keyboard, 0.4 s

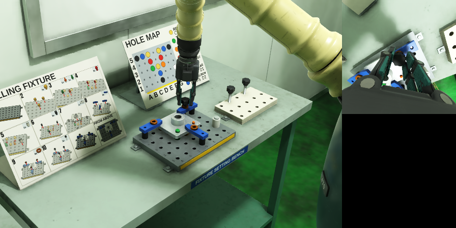R 78 806 1415, -1 100 0, 100 1 -6, 29. Camera 913, 2 53 85, 100 -3 0

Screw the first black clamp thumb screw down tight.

> e47 x29
